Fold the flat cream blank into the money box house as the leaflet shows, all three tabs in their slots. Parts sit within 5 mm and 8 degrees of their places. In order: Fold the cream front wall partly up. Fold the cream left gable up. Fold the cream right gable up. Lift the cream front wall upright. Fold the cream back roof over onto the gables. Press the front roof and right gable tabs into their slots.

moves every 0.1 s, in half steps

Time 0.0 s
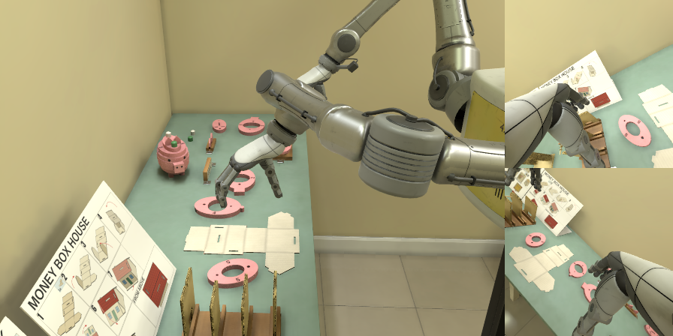C528 R539640591500600500401500484104t509490633i525612635m507613635r489613631e630538614 L497643488500600500599500517104t509510633i525388635m506387635r489387631e553581411

R504498497 L502498498
R504494497 L502494498
R502486500e494490503 L504486497e498490502
R502474500e492478503 L504474497e498478502
R504462497e492464503 L504464497e498466502
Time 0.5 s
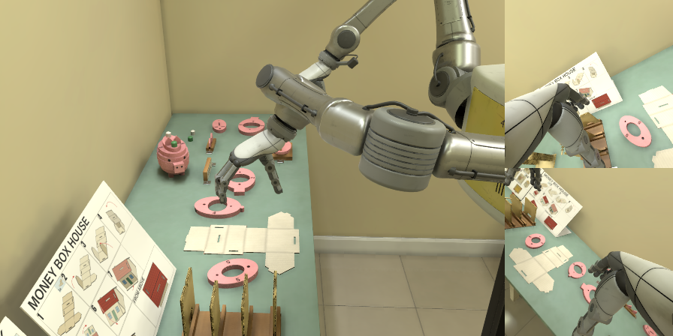C528 R538637591500600500401500483104t509490633i525612635m507613635r489613631e631536614 L497639488500600500599500517104t509510633i525388635m506387635r489387631e553579411

R504454497e496458501 L502454498e498460502
R504444497e500456498 L502444498e500454502
R504446499e500458500 L502446498e500454502
R502450500e496458503 L504452499e498458502
R502456500e492458503 L504456499e498460502
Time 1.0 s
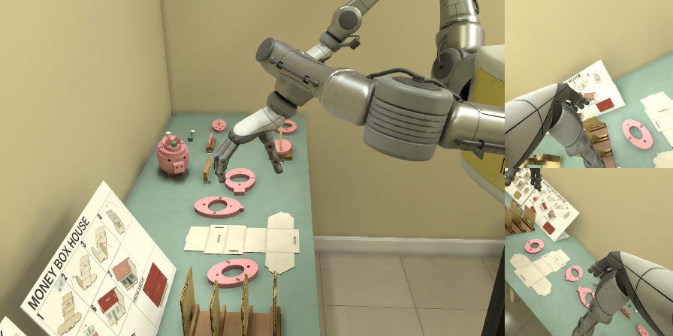C528 R539624591500600500401500483104t509490633i525612635m507613635r489613631e632525614 L497627488500600500599500517104t509510633i525388635m506387635r489387631e553567411

R502456498e492458501 L502456500e498460502
R504454497e494458501 L502454498e498458502
R504452497e496458501 L504454497e498458502
R504456499e494460503 L504456497e498460502
R504456499e494460503 L504456497e498462502
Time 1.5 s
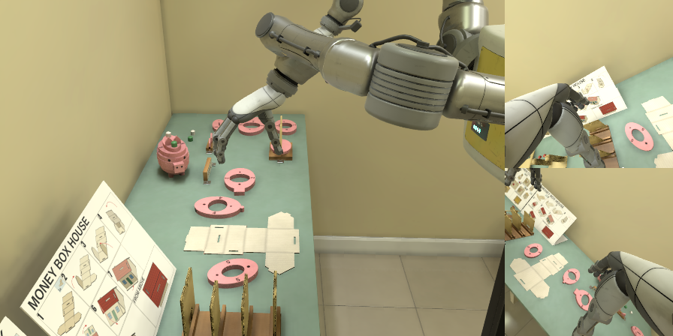C528 R539613591500600500401500483104t509490633i525612635m507613635r489613631e632513614 L497615488500600500599500517104t509510633i525388635m506387635r489387631e553556411

R502454498e494458503 L502456498e498460502
R502454498e492458501 L502456498e498460502
R504456497e492458503 L502456498e498460502
R504456497e492458503 L504456497e498460502
R504454497e494458503 L504454497e498458502
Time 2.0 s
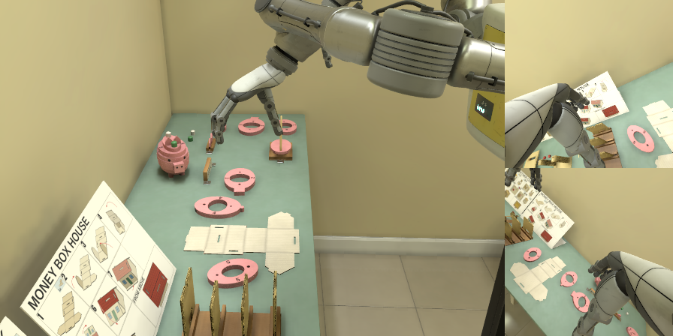C528 R538601591500600500401500483104t509490633i525612635m507613635r489613631e632502614 L497604488500600500599500517104t509510633i525388635m506387635r489387631e553545411

R504454499e494458501 L504454497e498458502
R504456499e492458501 L504456499e499460504
R502462500e488460504 L504462499e499464504
R502470498e485464506 L502472498e496470503
Re486478504 L502484498
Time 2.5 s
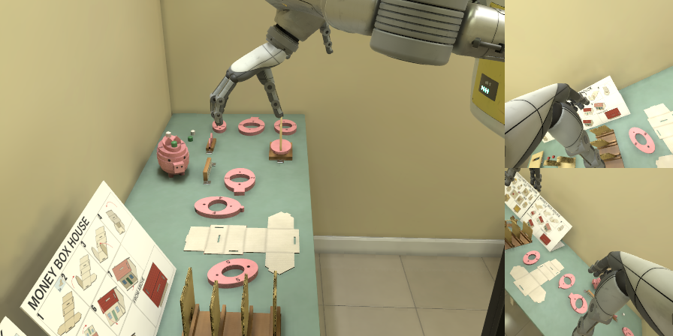C528 R538593591500600500401500483104t509490633i525612635m507613635r489613631e631491614 L497596488500600500599500517104t509510633i525388635m506387635r489387631e553534411

R504494497
hold
hold
hold
L504496497
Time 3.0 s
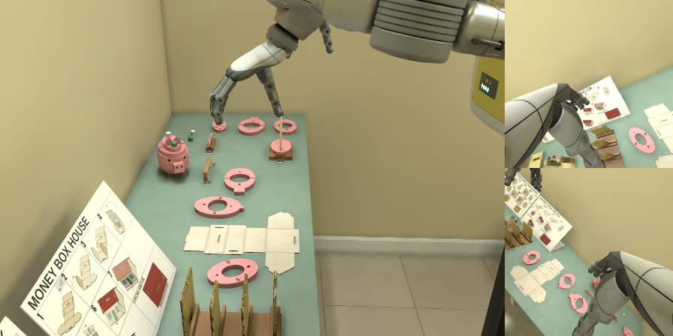C528 R539592591500600500401500483104t509490633i525612635m507613635r489613631e630490614 L497595488500600500599500517104t509510633i525388635m506387635r489387631e553534411

B502497499
B510488496
B520476492
R495502507 B528464488
B533457485
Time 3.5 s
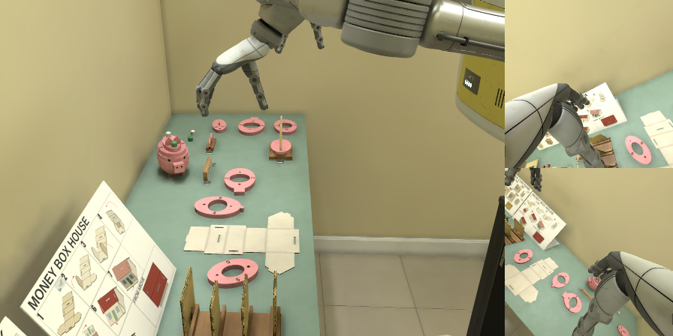C528 R533591599500600501401500485104t509490633i525612635m507613635r489613631e624490622 L490594497500600501599500515104t509510633i525388635m506387635r489387631e542534420

B535455484
B533458485
B526467489
B517478493
hold
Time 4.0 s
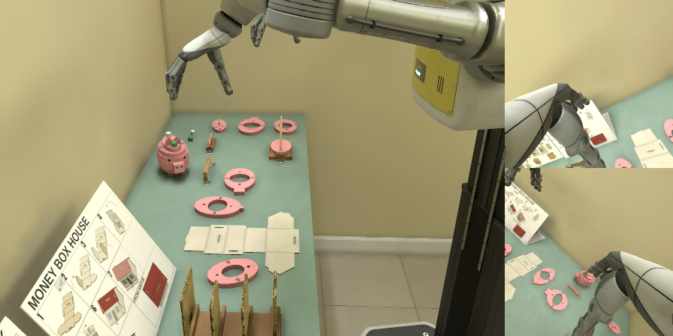C528 R519593624501600499400501490104t509490633i525612635m507613635r489613631e614490639 L471595525500600499600500510104t509510633i525388635m506387635r489387631e522533441

hold
hold
hold
hold
hold
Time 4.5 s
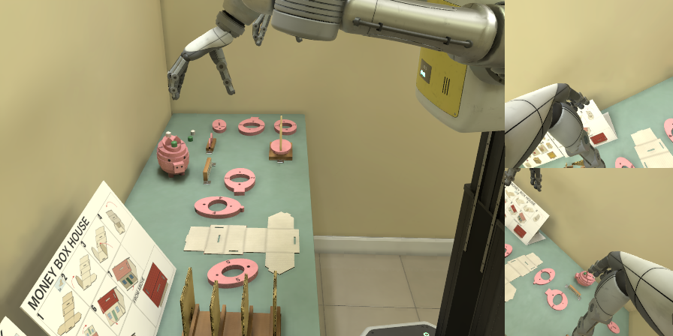C528 R520592623500600500400500490104t509490633i525612635m507613635r489613631e613491640 L472595523500600500600500510104t509510633i525388635m506387635r489387631e522534442

hold
hold
hold
hold
hold
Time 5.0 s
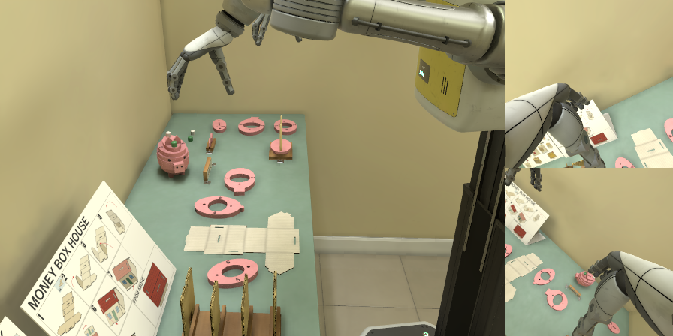C528 R520592623500600500400500490104t509490633i525612635m507613635r489613631e613490640 L472595523500600500599500510104t509510633i525388635m506387635r489387631e522533442

Li499500500m500502500
Li497500500m499521498r499511501
Li494500500m499547484r499545493
Li493500500m500558458r500563468
Lm501540454r501552444
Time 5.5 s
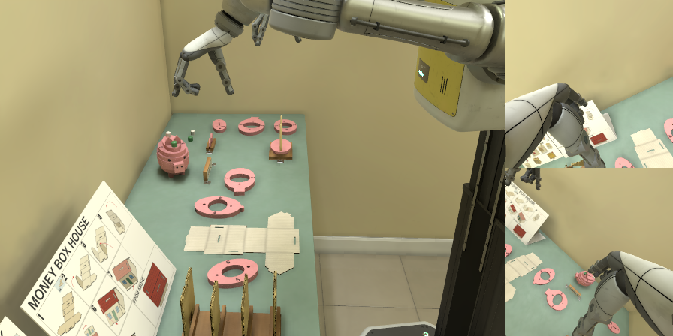C528 R520592623500600500400500490104t509490633i525612635m507613635r489613631e613490640 L471595524500600500599500510077t509510633i518388634m505445605r487445611e522533442

Lm501516468r502523451
Lm501504488
Lm500501493r500500492
hold
Ri499500500m500498500
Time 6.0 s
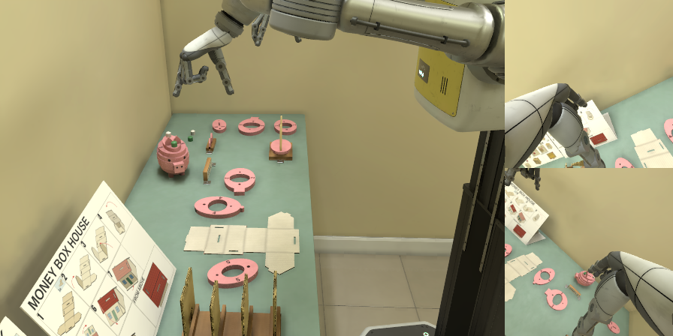C528 R519592623500600500400500490104t509490633i525612635m507613635r489613631e613490640 L471595524500600500600500510073t509510633i517389635m506453581r489457572e522533442

Ri497500500m499479498r499489501
Ri494500500m498453484r499455493
Ri493500500m500442458r500437468
Rm501460454r501448444
Rm502484468r502477451
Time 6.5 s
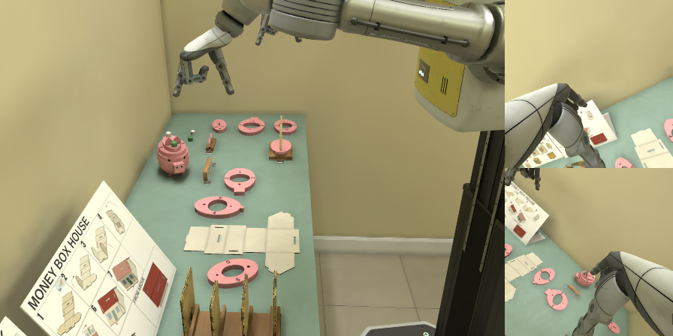C528 R520592623500600500400500490075t509490633i517611635m506550597r488547599e613490640 L471595523500600500599500510073t509510633i517389635m506453581r489457572e522533442

Rm501496488
Rm500499493r500500492
Rm500500495r500500497
hold
R499500494498498502500
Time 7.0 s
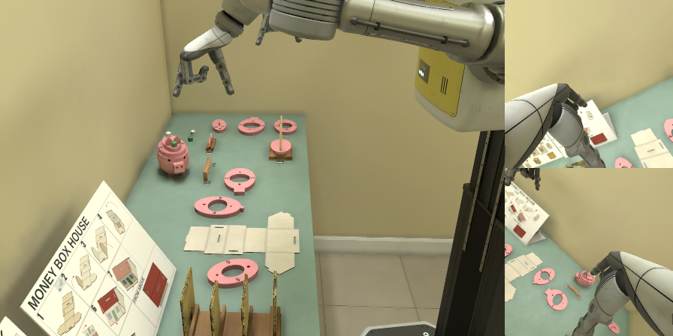C528 R519592623500600500401500490073t509490633i517611635m507547580r489543571e613490640 L471595524500600500600500510073t509510633i517389635m506453581r489457572e522533442

R491504489497496504500
R482506484493494507500
R475510479489494509500
R468514474487492512500e473542540
R462518469486490514500
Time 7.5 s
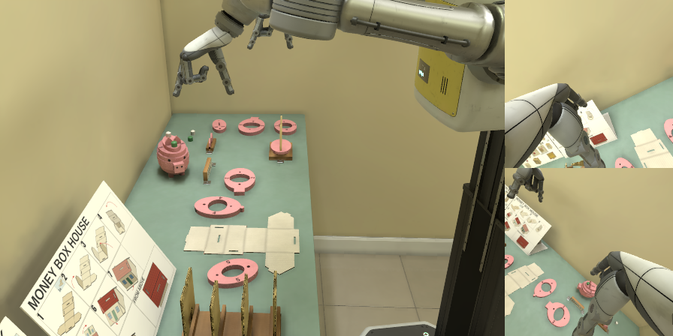C528 R512595618493599491402492484073t509490633i517610635m507547580r489543571e610497647 L471595524500600500600500510073t509510633i517389635m506453581r489457572e522533442

R455520464486490516500
R450522458484492518500
R446528457484492518500
R443534451482494518500e445604556
R443540447484496518500e442616552
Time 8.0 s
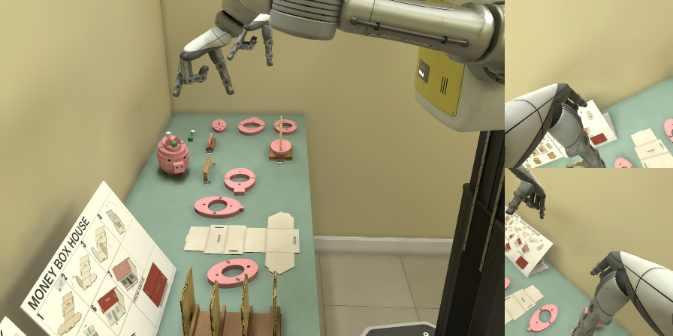C528 R499602608481596477405476480073t509490633i517610635m507547580r489543571e599517661 L471595524500600500599500510073t509510633i517389635m506453581r489457572e522533442

R444546443486496516500
R445554435489496511500
R448562428491498507500
R457570417493498505500
R462576408496496501500e416640491
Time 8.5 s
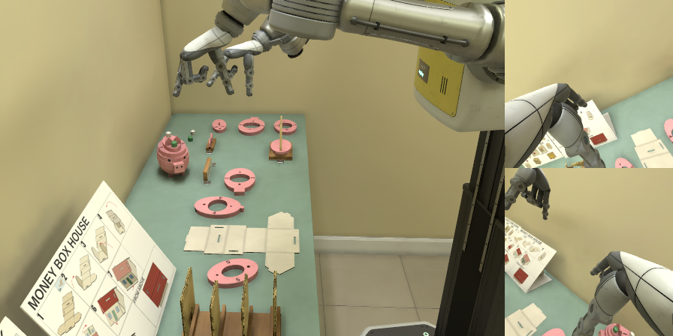C528 R484617591474591467408467480073t509490633i517610635m507547580r489543571e581550668 L471595524500600500599500510073t509510633i517389635m506453581r489457572e522533442

R465578406501496496500e416638477
R464578412505498495500e421636464
R460576425511504492500e425632451
R454572440517510490500e430626441
R452570460520516485500e437616432
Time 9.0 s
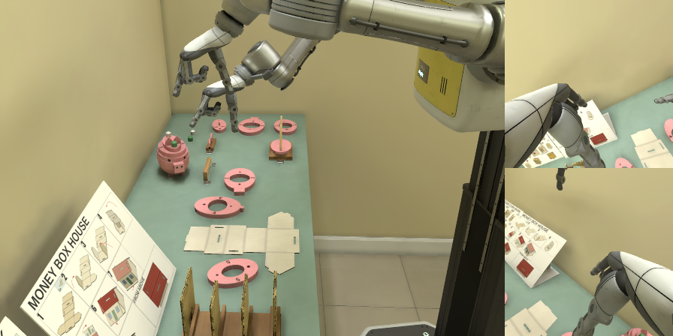C528 R472639570481595474405476480073t509490633i517610635m507547580r489543571e562584659 L471595523500600500599500510073t509510633i517389635m506453581r489457572e522533442

R457568477523518479500e446608426
R468566488525518475500e454600423
R483564492526516468500e459590421
R499562492524514465500e466580422
R513554488519508463500e472568425
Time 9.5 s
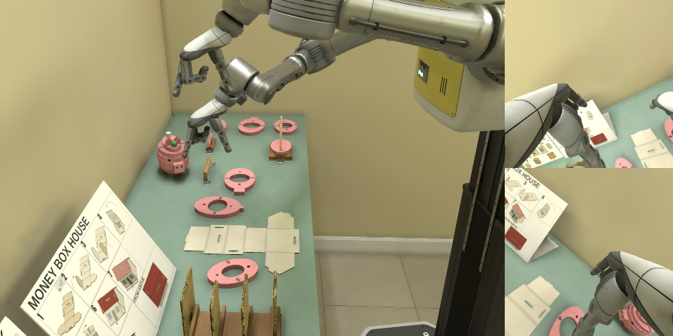C528 R467657568506600494401506491073t509490633i517610635m507547580r489543571e551608640 L471595524500600500599500510073t509510633i517389635m506453581r489457572e522533442

R524546485516504466500e479558432
R530536484512500468500e482546440
R530528484510498470500e485536448
R526520484507496477500e488526457
R521512487504496483500e490518467
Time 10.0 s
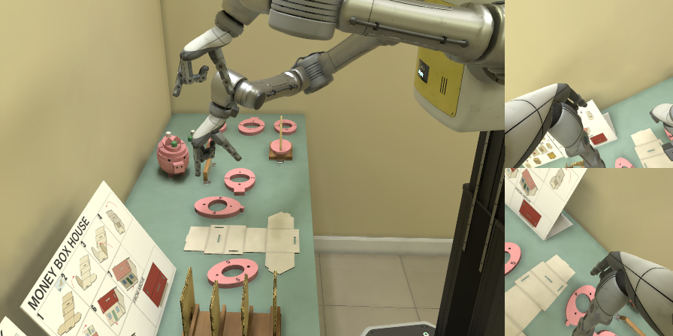C528 R475665564531595502406531491073t509490633i517610635m507547580r489543571e548619626 L471595524500600500599500510073t509510633i517389635m506453581r489457572e522533442

R513506492503498490500e493510479
hold
hold
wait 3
R504496497
hold
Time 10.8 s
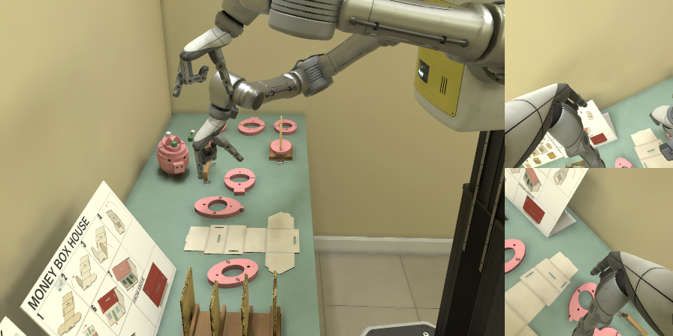C528 R476665564534594503407534490073t509490633i517610635m507547580r489543571e547621624 L471595524500600500600500510073t509510633i517389635m506453581r489457572e522533442

R504496497
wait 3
L504500501504500499500
L507506509510498497500
L515512522521496491500e497516496
L521518538532494486500e497520494
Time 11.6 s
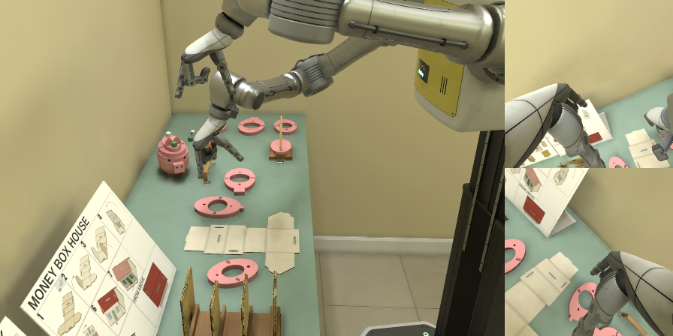C528 R476665563534594503407534490073t509490633i517610635m507547580r489543571e547621624 L473596526503600507599496511073t509510633i517389635m506453581r489457572e521535442

L527520549544490482500e495530493
L530518561555484477500e494542487
L534508572567480469500e496548482
L534498578575474460500e497554478
L531480579585466453500e499562474
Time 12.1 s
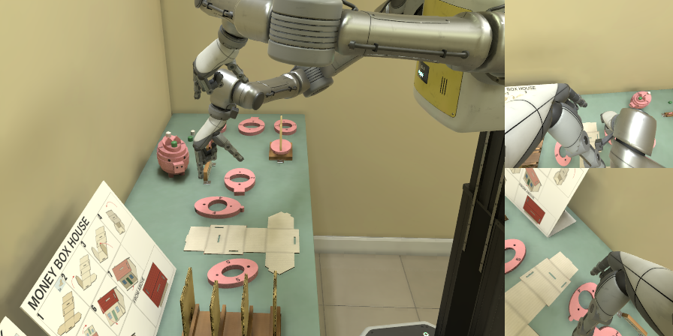C528 R476665563534594503407534490073t509490633i517610635m507547580r489543571e547621624 L481599546521581556592465517073t509510633i517389635m506453581r489457572e520544438

L520462576594456445500e500570472
Re496498497 L505446566600450434500e502576471
L493438555603448426500e503586479
L490442548602448420500e506602487
L493450539605448408500e510616497
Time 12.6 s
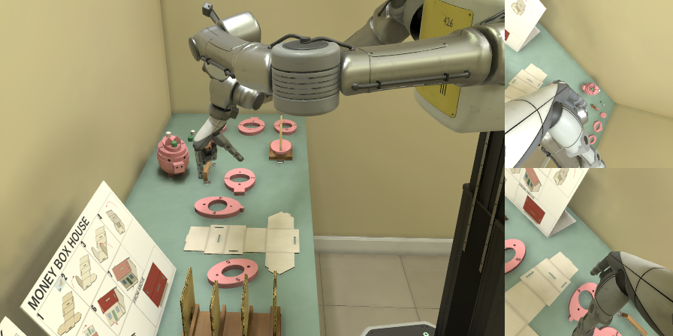C528 R476665563534594503407534490073t509490633i517610635m507547580r489543571e547621624 L481585563512507599555417499073t509510633i517389635m506453581r489457572e521561433

L490456519611448391500e516624500
L483470494613448374500
L467494466613448364500
L456528445613446360500e541640509
L454568427609446361500e550636510
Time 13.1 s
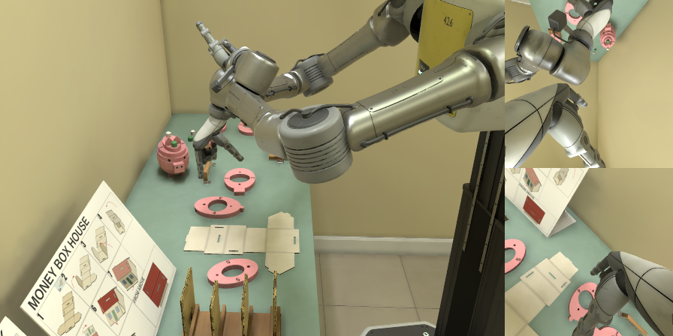C528 R476665564534594503407534490073t509490633i517610635m507547580r489543571e547621624 L470578560427454551477446419073t509510633i517389635m506453581r489457572e527590433

L463604420605444363500e556628513
L481636418601440366500e560620514
L506658423592438373500e561606516
L531670429583436382500e563594516
L554670438574434389500e563584516
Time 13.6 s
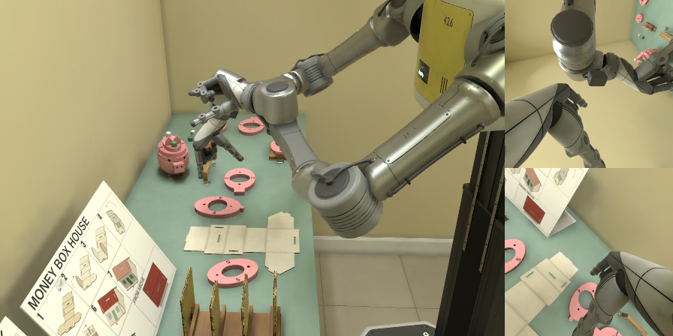C528 R476665564534594503407534490073t509490633i517610635m507547580r489543571e547621624 L466617538411545497522538410073t509510633i517389635m506453581r489457572e541617435

L574660448561434399500e561574518
L589646456551438409500e557564517
L596628465540442418500e553554517
L597604473529448430500e547546520
L590580482519456443500e539538523
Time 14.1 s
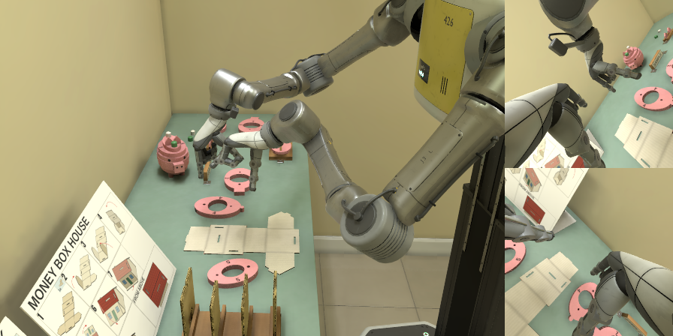C528 R476665564534594503407534490073t509490633i517610635m507547580r489543571e547621624 L489655528472596497587524457073t509510633i517389635m506453581r489457572e556633438

L579558490510464456500e533532524
L562540494506474467500e525524523
L546524496503482477500e518516518
L528512496502490486500
L514502498
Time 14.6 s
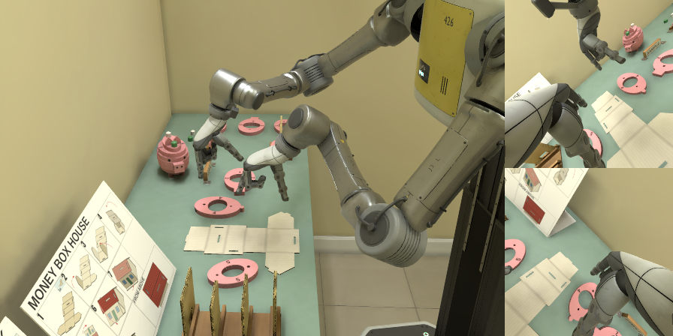C528 R476665564534594503407534490073t509490633i517610635m507547580r489543571e547621624 L504665526499600500598501478073t509510633i517389635m506453581r489457572e563639442

L506500499500498498500
hold
hold
hold
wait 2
L504496497
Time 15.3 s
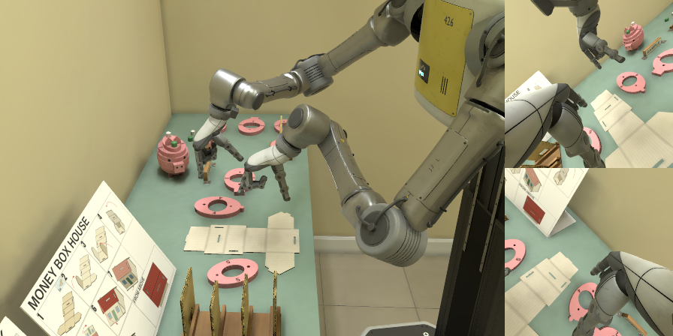C528 R476665563534594503407534490073t509490633i517610635m507547580r489543571e547621624 L505665527500600500598500479073t509510633i517389635m506453581r489457572e563640443

hold
hold
hold
R482532486t501505501i500497501 L488534502
R460568473t501508501i499494501 L475568507
R449586466t502510500i500491500 L467586508
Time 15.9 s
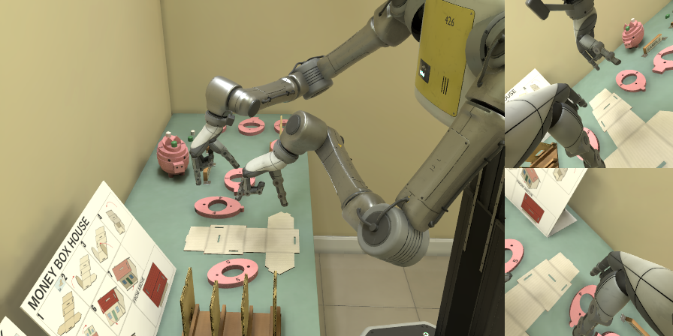C528 R472672561535594503407535490066t509495634i517607636m507547580r489543571e545622620 L503672527500600500598500479073t509510633i517389635m506453581r489457572e564640444

R449588466500500502500t502510500i500490500 L465586509e500502514
R449586468t502510499i500491499 L467586508
R451586468t502510496i500491496 L467586508
R451584468t503510492i500490492 L469586510
R456580470t503510490i500490490 L469580508
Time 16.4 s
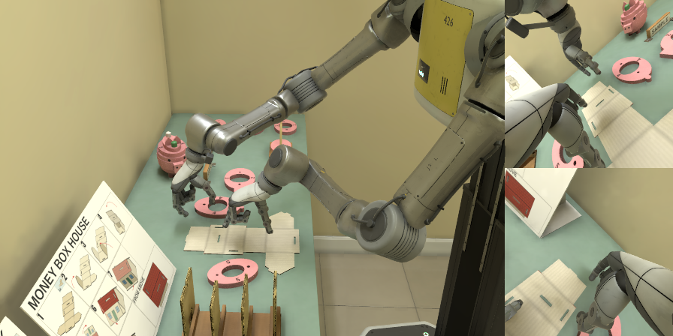C528 R460693554535594503407535490043t512510631i517591633m507547580r489543571e538626602 L494692530501600500598499479073t509510633i517389635m506453581r489457572e565642449

R471550480t502509492i500491492 L480550505
Rt500504499i500498500
Rt500512500i501488499m500500497r500500498
Rt500498500i500498498m500499500r501500500
Rt500498498i500500497m500500501r500500501 L502498500500500500500
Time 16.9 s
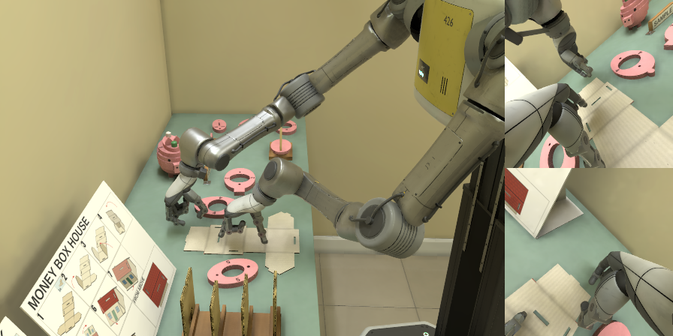C528 R454701551534594503407534490021t515524624i517576624m507547579r489543570e537626595 L491701531500600500598500479073t509510633i517389635m506453581r489457572e565642452

Rt500497498i500503499r500500501
R500500498t500502499
R500500498t500508499i501490497m500500499r500500499
Rt501519496i503480493m500500496r500500497
Rt500502500i500499500m500499500r500500501
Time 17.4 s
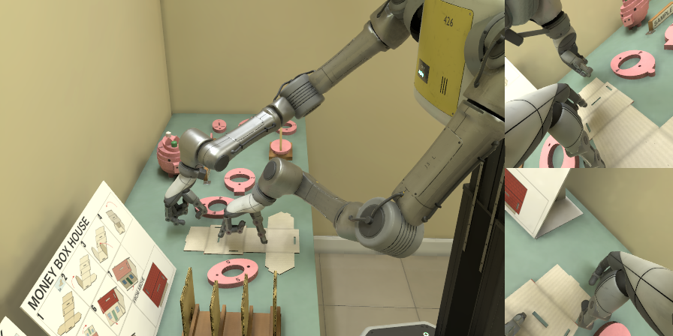C528 R454702551534594503407534490013t516529621i518569620m507547579r489543570e536626595 L491701531500600500598500479073t509510633i517389635m506453581r489457572e565642452

Rt499494501i498510503m500500501r500500501
Ri498513504
hold
hold
R506512499 L502514498e494496503
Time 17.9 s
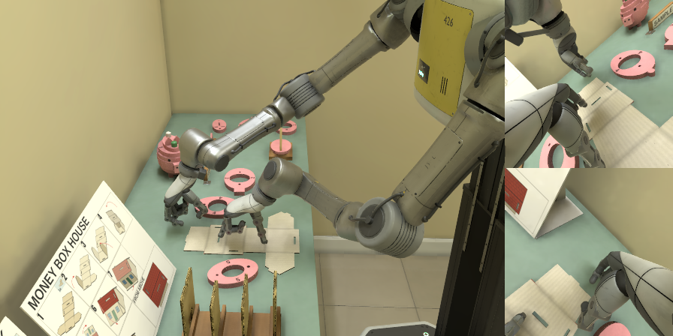C528 R454702551534594503406534490024t515523622i517579623m507547580r489543571e536626595 L491701531500600500598500479073t509510633i517389635m506453581r489457572e565642452

R512534498 L502540498e499500510
R512542496 L502550498
R510530497 L504538499
R506512499 L504520497
R504506499 L503520496
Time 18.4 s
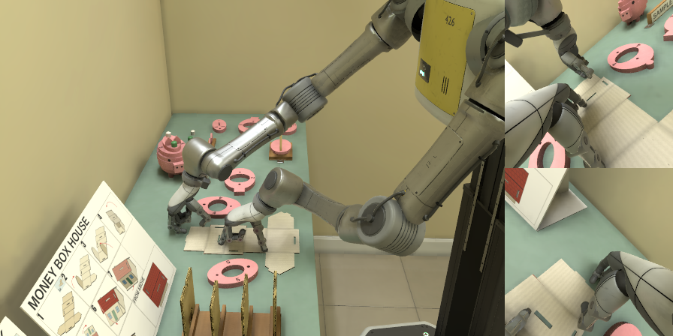C528 R456709550534594503406534490024t515523622i517578623m507547580r489543571e538628592 L491708531499600500598501479074t509511633i516389635m506453581r489457572e566642454

R506506499
R512506498 Li501498499
R518504500 Lt500498500
R520504499i500501502 Lt500497501i501497499
R518504500 Li501496499
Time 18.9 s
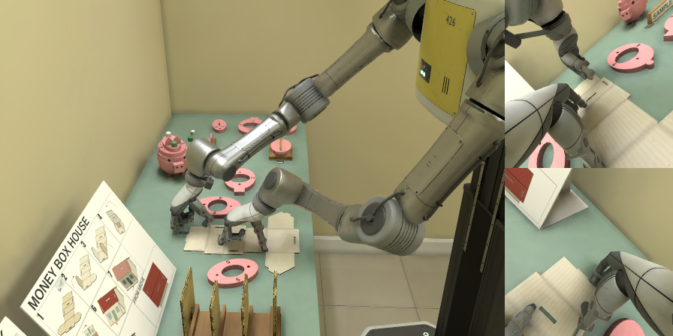C528 R458709550533594503406533490024t515523622i517580623m507547580r489543571e539629594 L490708531499600500598501479075t508512632i516390635m506453581r489457572e566642454

R514504500 Li502496499
R512500500i500498501 Lt501496501i502496498
R512496500i500496501 Li502496499
R512490500i501494500 Lt501496501
R512484500i501492499
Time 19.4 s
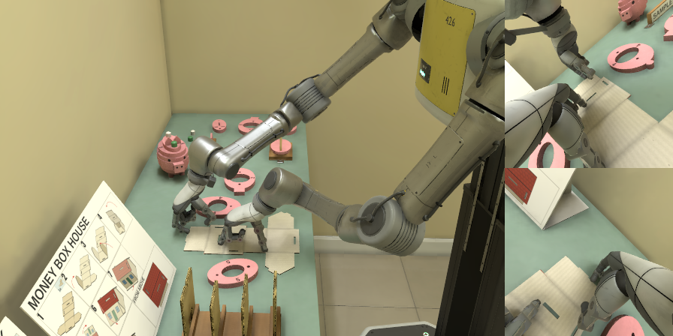C528 R459707550533594503406533490027t515523622i516585625m507547580r489543571e541630596 L490708531499600500598501479075t509512632i516389635m506453581r489457572e566642454

R512480500i502490498 Lt501494502i502496499
R514478500i502487497 Li502495499
R518476500i502485497e501496520
R522474497i503483496 Lt501494502
R514478498i503482495
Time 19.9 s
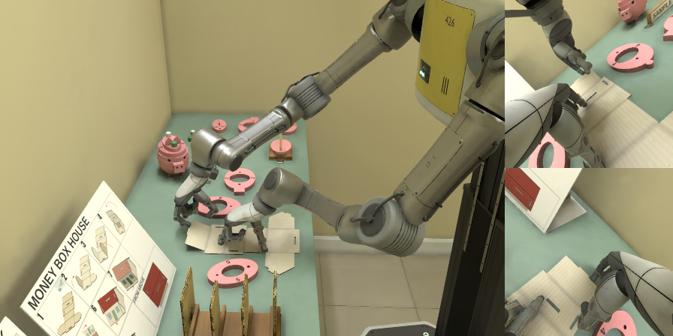C528 R461701550533594503406533491028t515523622i515587625m507547580r489543571e541629600 L491708531499600500598501478075t509511633i517389635m506453581r489457572e566643454

R500486498i503481495 Lt501493501
R488502500i503483496
R478518499i501491498 Li501495498
R478518501i499506502 Lt501493502
Ri498510503 Lt501493502
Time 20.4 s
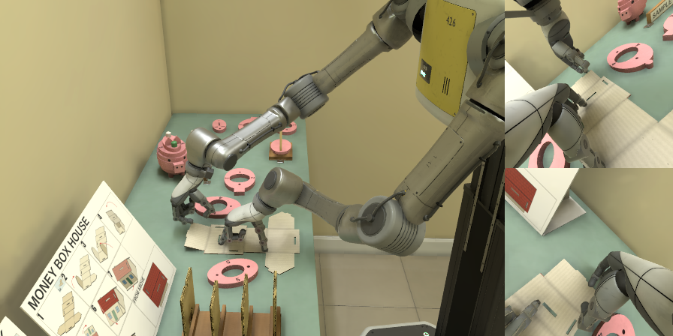C528 R458701550534594503407534491019t515523622i518570621m507547580r489543571e539628597 L491708531500600500598500479074t509511632i517388634m506453581r489457572e566642454

R498502500 Lt501494501
Ri499504501 Lt501494501
hold
Ri500501500 Li501495498
hold
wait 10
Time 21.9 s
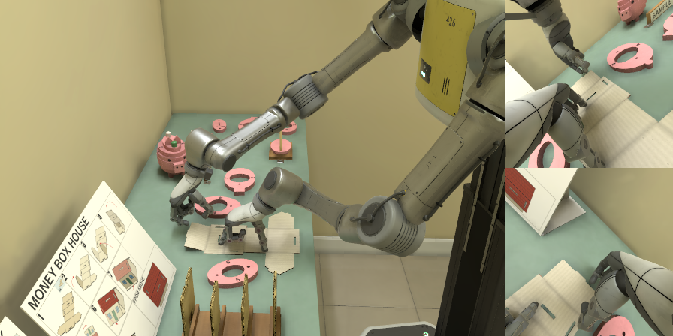C528 R458702550534594503406534490024t515523622i517579623m507547580r489543571e538628597 L491708531500600500598500479074t509511632i517388634m506453581r489457572e566642454

R494526503
R493548505 Li501495497
R505540505 Li501494497
R521514503
R529492506
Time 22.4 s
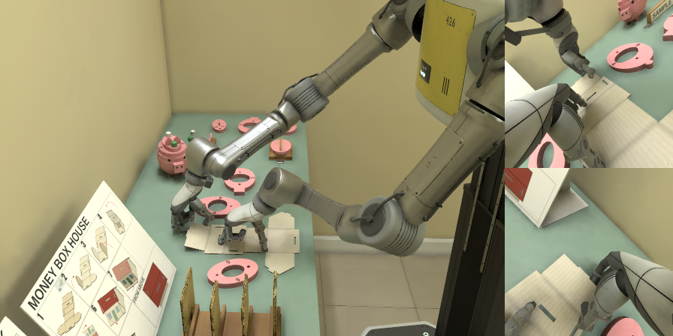C528 R459708551534594503407534490024t515523622i517579623m507547580r489543571e540629595 L491708531500600500598500479074t509511632i516388634m506453581r489457572e566642454

R529480508500498502500 Li501493497
R526474513499488506500
R528474512498476512500 Li501493497
R534474512498472512500i500497500
R543476506497476510500i500496499 Li501492496
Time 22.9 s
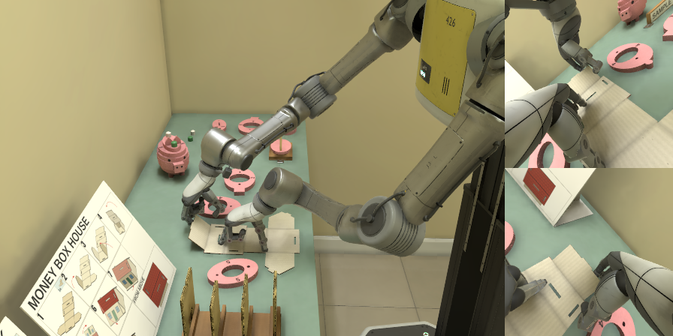C528 R466702554526596507406527477026t515523622i516583624m507547580r489543571e547631608 L491708531500600500598500478074t509511632i516388634m506453581r489457572e566643454

R551482503499486506500i500494499e532502546
R556494499498494502500i501493499
R552504497i501493499
R544512498 Li501491496
R528510498i501493498
